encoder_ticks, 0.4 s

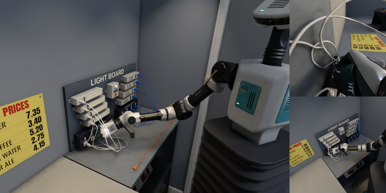R joints 8 34 76 53 -23 -79, 552 -500 44, 59 -50 -63, 72 68 13, 1, tips 15 35 124, 16 58 126, 6 45 62, -10 43 55, -22 42 51. Torso joints 457. Base. Camera 702 439 701, -39 -84 -38, -92 40 6
2143,2429,2912,2648,1785,1146,1,15,35,124,16,58,126,6,45,62,-10,43,55,-22,42,51,457,0,0,2048

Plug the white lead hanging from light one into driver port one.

2157,2432,2895,2669,1782,1124,0,16,53,118,19,41,119,6,45,63,-10,44,55,-21,41,50,457,0,0,2048
